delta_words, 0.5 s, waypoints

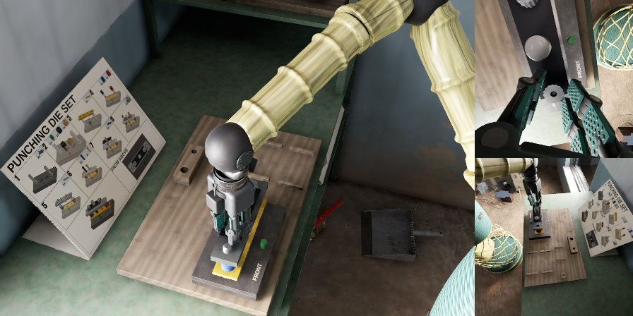R -22 896 663, 0 100 1, 65 0 -76, 34. Camera 1080, -1 72 69, 100 1 0

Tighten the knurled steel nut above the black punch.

R down 1 ccw 62
